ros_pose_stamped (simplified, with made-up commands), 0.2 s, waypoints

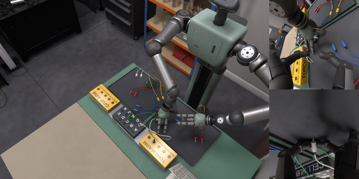R 564 42 4, 26 -8 -96, 57 81 9, 7, tips 0 -14 126, 23 97 134, 0 10 129, -23 95 136. L 495 177 125, 38 -79 -49, -69 11 -71, 23, tips 0 21 129, 23 -102 129, 0 -20 131, -23 -102 129. Base. Camera 1116 421 1271, -39 -44 -81, -73 68 -1
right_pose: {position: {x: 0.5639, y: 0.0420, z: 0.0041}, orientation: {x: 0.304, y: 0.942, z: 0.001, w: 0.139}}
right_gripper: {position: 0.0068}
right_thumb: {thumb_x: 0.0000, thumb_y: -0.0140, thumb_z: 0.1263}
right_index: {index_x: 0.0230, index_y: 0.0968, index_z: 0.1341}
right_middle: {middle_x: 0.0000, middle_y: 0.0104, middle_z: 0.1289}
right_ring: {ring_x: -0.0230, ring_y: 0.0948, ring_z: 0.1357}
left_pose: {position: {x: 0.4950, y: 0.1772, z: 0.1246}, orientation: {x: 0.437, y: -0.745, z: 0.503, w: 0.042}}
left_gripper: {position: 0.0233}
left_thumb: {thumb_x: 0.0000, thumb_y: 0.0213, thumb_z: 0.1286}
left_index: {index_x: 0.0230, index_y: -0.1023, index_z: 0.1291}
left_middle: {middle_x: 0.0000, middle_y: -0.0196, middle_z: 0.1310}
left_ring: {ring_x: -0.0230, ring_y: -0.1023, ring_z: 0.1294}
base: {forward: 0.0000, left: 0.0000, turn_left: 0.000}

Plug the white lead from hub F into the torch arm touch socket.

right_pose: {position: {x: 0.5636, y: 0.0409, z: 0.0031}, orientation: {x: 0.305, y: 0.942, z: -0.001, w: 0.138}}
right_gripper: {position: 0.0000}
right_thumb: {thumb_x: 0.0000, thumb_y: 0.0013, thumb_z: 0.1174}
right_index: {index_x: 0.0230, index_y: 0.0916, index_z: 0.1386}
right_middle: {middle_x: 0.0000, middle_y: -0.0148, middle_z: 0.1107}
right_ring: {ring_x: -0.0230, ring_y: 0.0878, ring_z: 0.1408}
left_pose: {position: {x: 0.4953, y: 0.1773, z: 0.1244}, orientation: {x: 0.437, y: -0.745, z: 0.503, w: 0.042}}
left_gripper: {position: 0.0260}
left_thumb: {thumb_x: 0.0000, thumb_y: 0.0234, thumb_z: 0.1296}
left_index: {index_x: 0.0230, index_y: -0.1018, index_z: 0.1297}
left_middle: {middle_x: 0.0000, middle_y: -0.0216, middle_z: 0.1310}
left_ring: {ring_x: -0.0230, ring_y: -0.1017, ring_z: 0.1297}
base: {forward: -0.0002, left: 0.0001, turn_left: 0.000}
